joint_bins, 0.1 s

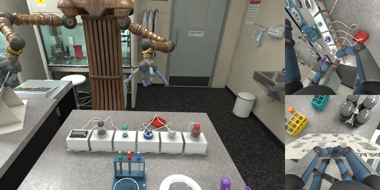R joints 61 95 -104 108 62 -85 -112, 708 -478 346, 24 -44 -87, -91 20 -35, 4, tips 0 -10 179, 11 1 179, -2 13 178, -14 2 177. L joints 85 66 -89 123 48 -76 57, 676 455 337, 57 4 -82, -76 -35 -55, 35, tips 0 28 163, 146 0 157, 0 -27 163, -145 0 158. Torso joints 492. Base. Camera 1704 433 812, -88 -1 -47, -2 100 2

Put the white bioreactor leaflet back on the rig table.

128 130 131 129 130 126 128 0 128 128 128 128 128 128 128 128 128 128 128 128 128 128 128 128 128 128 128 46 128 128 128 128 128 128 128 128 128 128 128 128 128 128 128 128
